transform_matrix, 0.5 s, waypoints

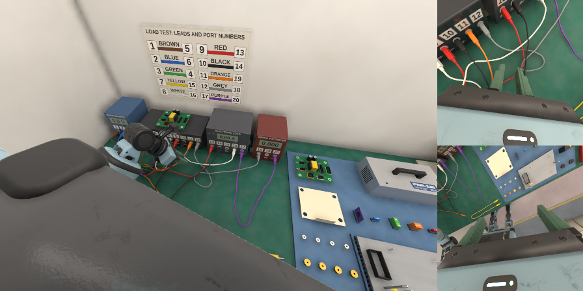R 377 -210 493, 0 0 -100, 0 -100 0, 110. L 418 354 91, 44 -27 -86, -54 -84 -2, 24. Base. Head 28 47. Camera 117 37 616, 60 31 -73, 46 -89 0
right matrix: 1.000 0.001 0.001 0.377 0.001 -1.000 -0.002 -0.210 0.001 0.002 -1.000 0.493; gripper: 0.110
left matrix: 0.717 -0.542 0.439 0.418 -0.472 -0.840 -0.266 0.354 0.513 -0.017 -0.858 0.091; gripper: 0.024
base: 0.000 0.000 0.000
head: 0.480 0.822

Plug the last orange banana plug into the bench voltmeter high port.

right matrix: 1.000 0.001 0.001 0.377 0.001 -1.000 -0.002 -0.210 0.001 0.002 -1.000 0.494
left matrix: 0.339 -0.917 0.211 0.348 -0.795 -0.399 -0.458 0.325 0.504 -0.013 -0.864 0.083
